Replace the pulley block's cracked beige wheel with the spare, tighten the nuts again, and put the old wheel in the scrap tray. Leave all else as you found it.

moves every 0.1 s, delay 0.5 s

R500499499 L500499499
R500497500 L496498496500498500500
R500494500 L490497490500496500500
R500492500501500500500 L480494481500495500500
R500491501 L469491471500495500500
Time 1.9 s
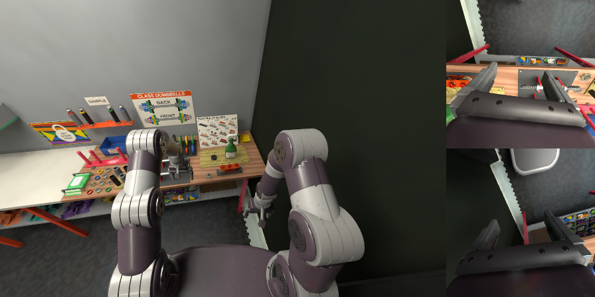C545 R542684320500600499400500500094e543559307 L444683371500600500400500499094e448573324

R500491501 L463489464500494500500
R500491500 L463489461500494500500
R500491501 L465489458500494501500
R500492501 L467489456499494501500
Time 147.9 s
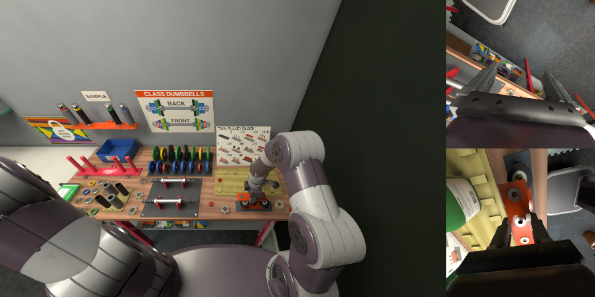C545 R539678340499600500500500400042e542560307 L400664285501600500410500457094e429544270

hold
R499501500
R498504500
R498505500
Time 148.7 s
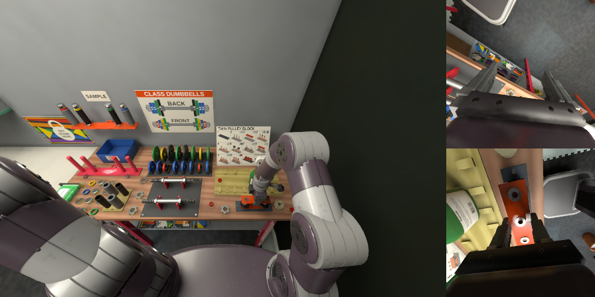C545 R542680338500600500500500400042e544561307 L400664285500600500410500457094e429544270

R501515498
R501516498
hold
hold
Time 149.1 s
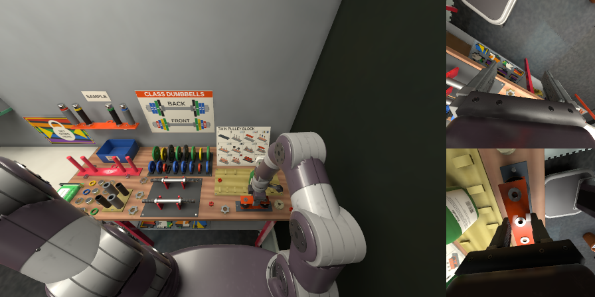C545 R542682339500600501500501400042e544562309 L400664285501600500410501457094e429544271

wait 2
R501511498
R501506498
R501502498
R501498498
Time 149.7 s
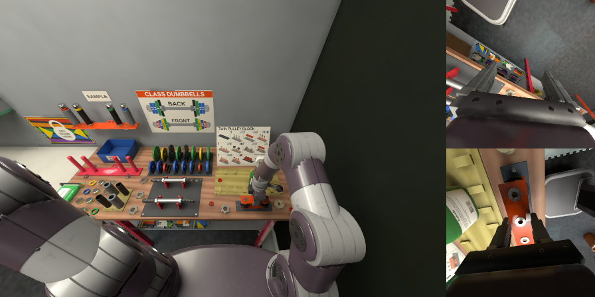C544 R542682339500600501500501400042e544562310 L400664285501600500410501457094e429544271

hold
R500498499
hold
hold
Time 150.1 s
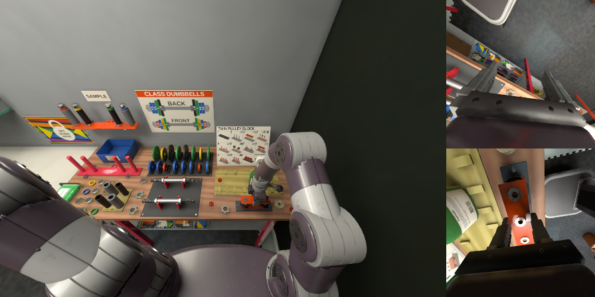C545 R542681338500600500500500400042e544562308 L400664285500600500410500457094e429544270

hold
R500500499
R500501499
R501502499
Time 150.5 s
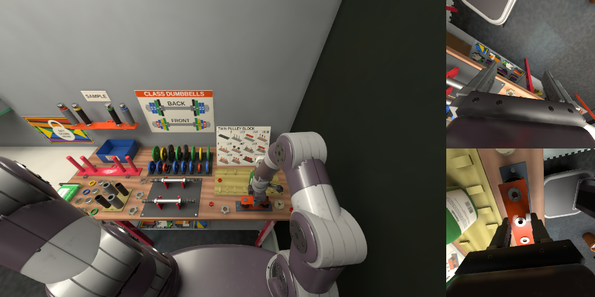C545 R542681338500600500500500400042e544562308 L400663285500600500410500457094e429544270

R501503499
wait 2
R501500498
R501496499
R500491500
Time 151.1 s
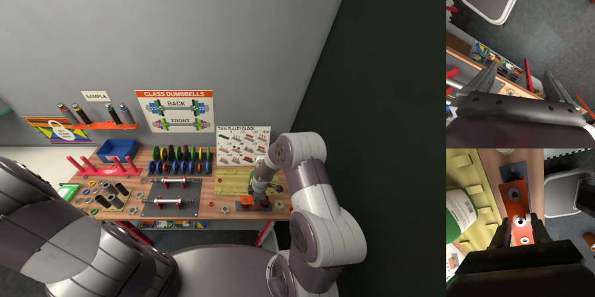C545 R542682338500600500500500400042e544562308 L400664285501600500410500457094e429544270

R497487502
R491489506
R486493512
R480497518
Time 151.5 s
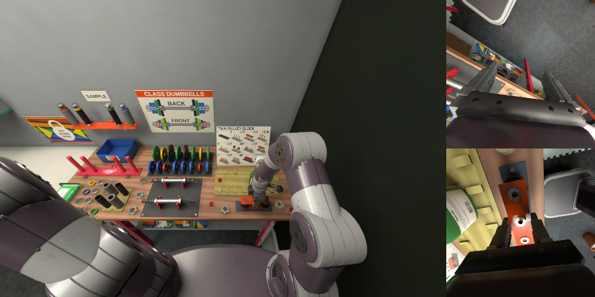C545 R542681337500600500500500400042e544562308 L400664285501600500410500457094e429544270

R473500523
R468504528
R465508530
R467513528
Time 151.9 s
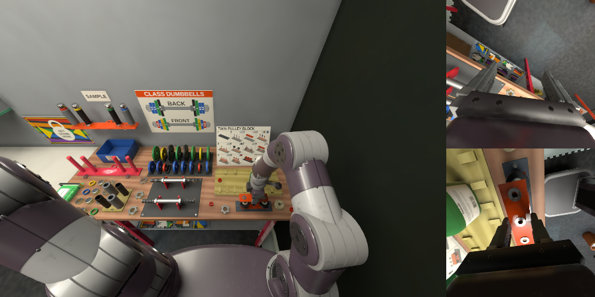C545 R539678340500600500500500400042e543560306 L400664285500600500410500457094e429544270

R472518524
R480522517
R487525512
R493522506
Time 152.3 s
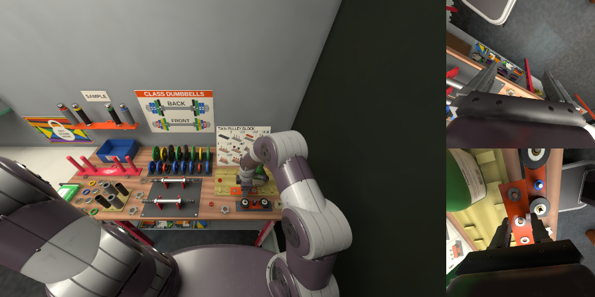C545 R527679351501600499500499400042e536564311 L400664285500600500410500457094e429544270

R498517502
R500511500
R501506498
R501502499
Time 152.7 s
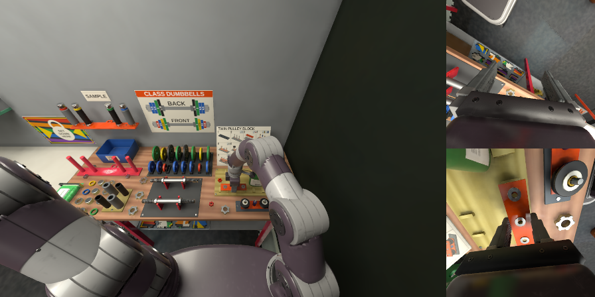C545 R516688360501600499500499400042e529575319 L400664285500600500410500457094e429544270

hold
hold
R501501499500500500510
R501501499500500500509
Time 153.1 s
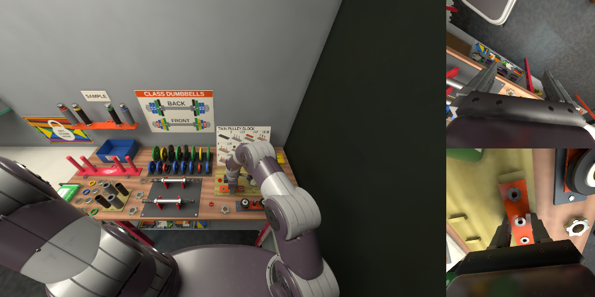C545 R514695362500600500500500400042e527583322 L400664285501600500410500457094e429544270

hold
hold
R501498499
R501495499
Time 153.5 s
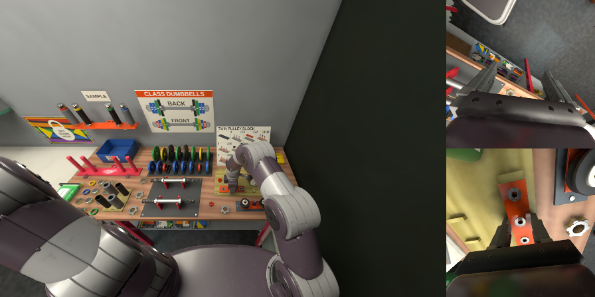C545 R514696362500600500500500400042e527583323 L400664285501600500410500457094e429544270

R501491499
R499489499
R496489499500500500484
R490493499
R484497499
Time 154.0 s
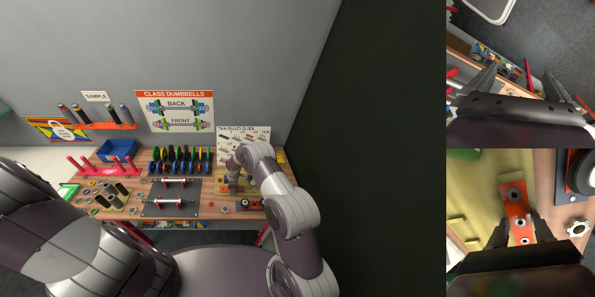C545 R514696362500600500500500400051e527583323 L400664285501600500410500457094e429544270

R480499499
R479500499
R483501499
R491502499
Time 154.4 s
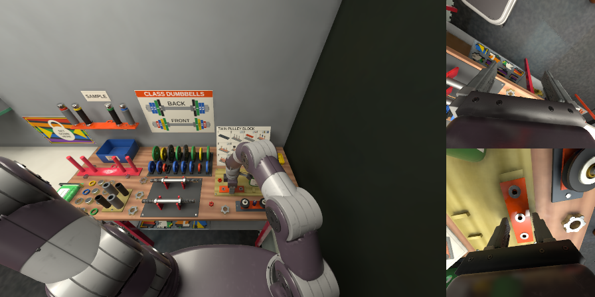C545 R513692362500600500500500400035e526580321 L400664285501600500410500457094e429544270

R496503499
R500504499
hold
hold
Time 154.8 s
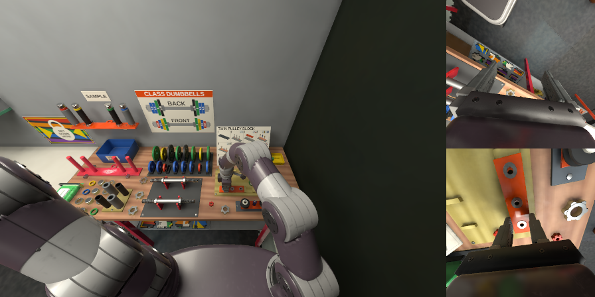C545 R505692362500600500500500400035e522582321 L400664285501600500410500457094e429544270

hold
hold
hold
R501500499500500500465
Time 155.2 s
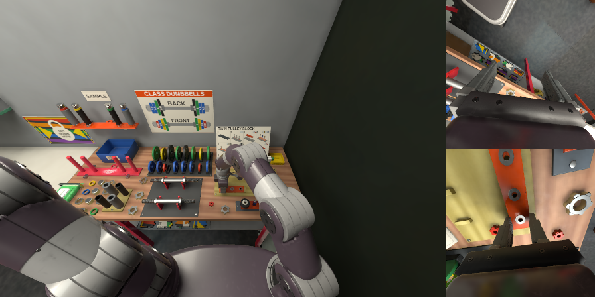C545 R502693362500600500500500400035e520583321 L400664285501600500410500457094e429544270

hold
hold
hold
hold
hold
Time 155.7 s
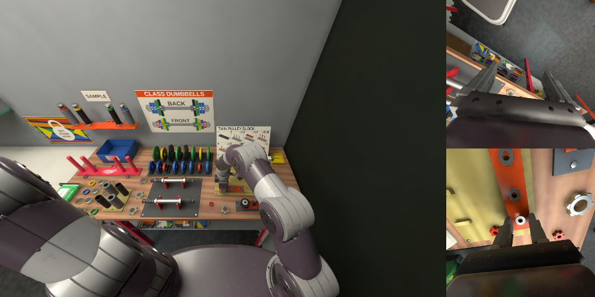C545 R502693362500600500500500400034e520583321 L400664285501600500410500457094e429544270

R499498499
R498497500
R499498500
R500501499
R500501499
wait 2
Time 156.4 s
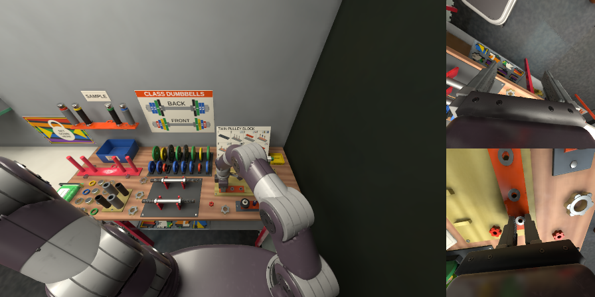C545 R502693362500600500500500400020e520584321 L400664285501600500410500457094e429544270

hold
hold
R501500499501500500510
R501500499501500500509
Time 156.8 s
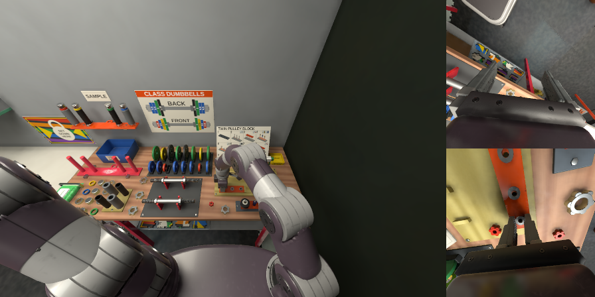C545 R501694362500600500500500400020e519584321 L400664285501600500410500457094e429544270

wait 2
R501497500
R502493500
R506493499500500500507
R513495499
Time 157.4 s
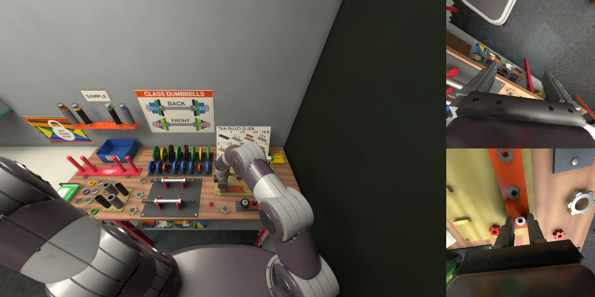C545 R501694362500600500500500400029e519584321 L400664285501600500410500457094e429544270

R521497500
R527499500
R526500499
R518501499
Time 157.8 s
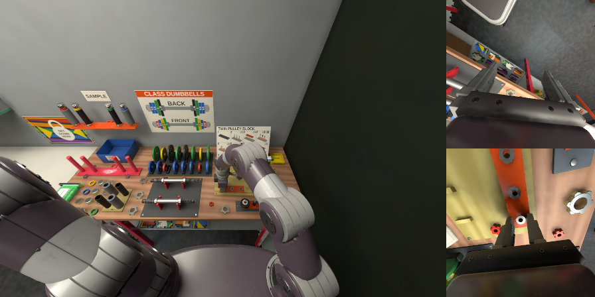C545 R502692362500600500500500400030e520583321 L400664285501600500410500457094e429544270

R510503499
R505504499500500500500
R502503499
hold
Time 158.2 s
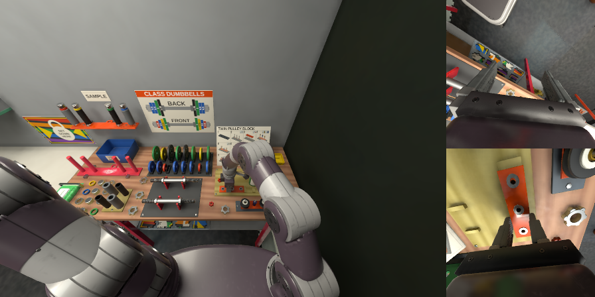C545 R511692362500600500500500400036e524581321 L400664285501600500410500457094e429544270

hold
hold
hold
hold
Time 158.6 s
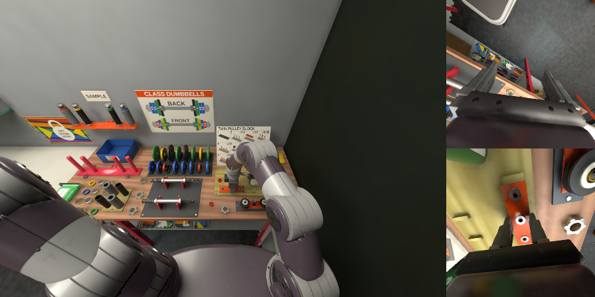C545 R515693362500600500500500400036e527581322 L400664285501600500410501457094e429544270

R501500499500500500464
hold
hold
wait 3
R499498499
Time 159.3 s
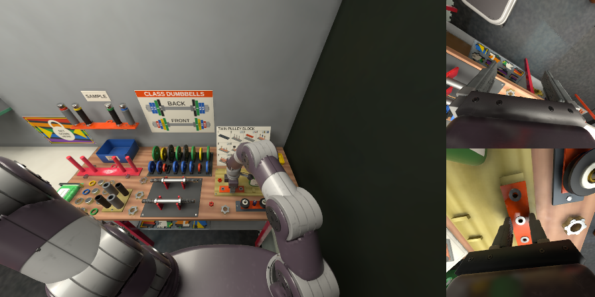C545 R515694362500600500500500400033e527581322 L400664285501600500410500457094e429544270

R499497499
R499499499
R500501499
R500501500
hold
R501500499
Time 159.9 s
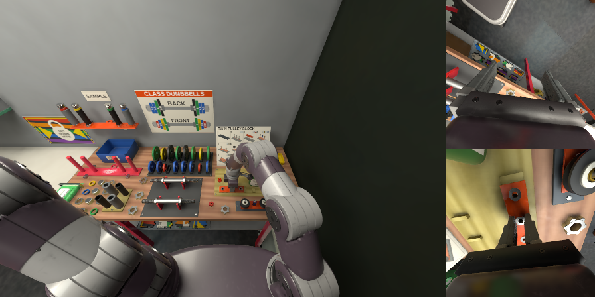C545 R514693362500600500500500400020e527581322 L400664285501600500410500457094e429544270

hold
hold
R501500499500500500510
R501500499500500500509
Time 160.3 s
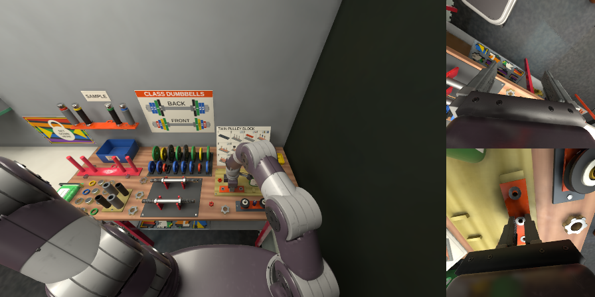C545 R514694362500600500500500400020e527582322 L400664285501600500410500457094e429544270

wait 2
R501497499
R501493499
R506493499500500500507
R513495500
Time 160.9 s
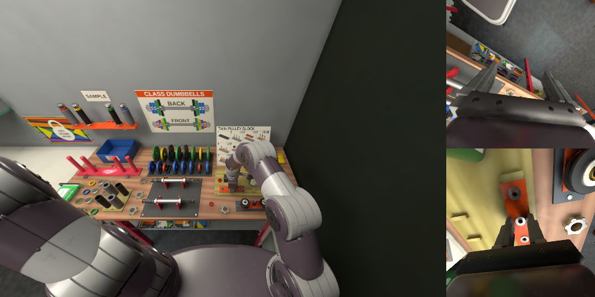C545 R514694362500600500500500400029e527582322 L400664285501600500410500457094e429544270

R520497500
R527499499
R526500499
R519501500
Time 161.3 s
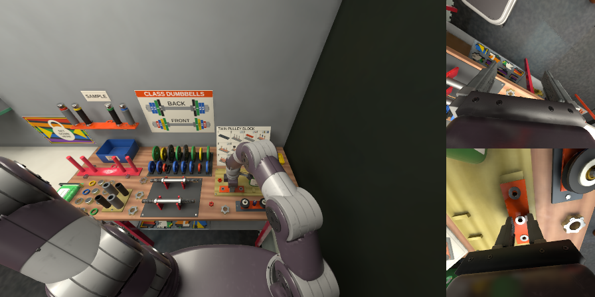C545 R515692362500600500500500400033e527581322 L400664285501600500410500457094e429544270

R511502500
R504504499
R501504499
hold
